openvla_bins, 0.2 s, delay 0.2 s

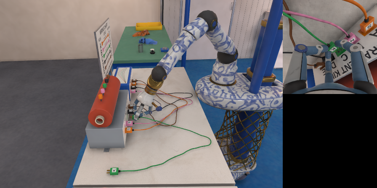R -22 112 1005, -42 82 39, -88 -26 -40, 18, tips 0 -13 135, 22 10 146, -14 1 143. Base. Camera 1500, -4 -86 -50

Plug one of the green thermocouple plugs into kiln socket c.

127 127 128 128 128 128 6 128 128 128 128 128 128 128 128 128 128 128 128
